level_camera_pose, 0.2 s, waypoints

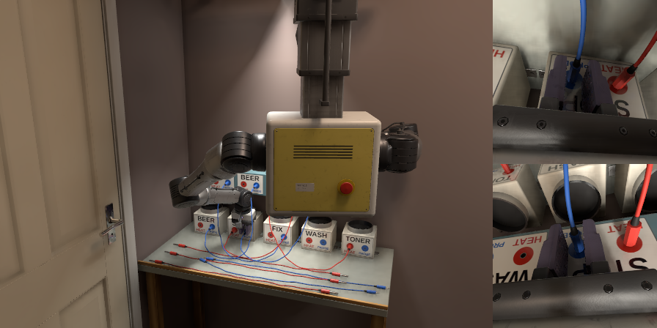R 282 569 1702, 4 99 12, -94 0 35, 21. L -14 776 1783, 7 98 20, -93 0 36, 21. Base. Camera 838, 0 26 97, 100 1 0
R570642675504599512406500535021 L497694696507598520407500536021 B500500500

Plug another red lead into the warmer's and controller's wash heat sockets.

R569637672505599512406500535021 L494689690
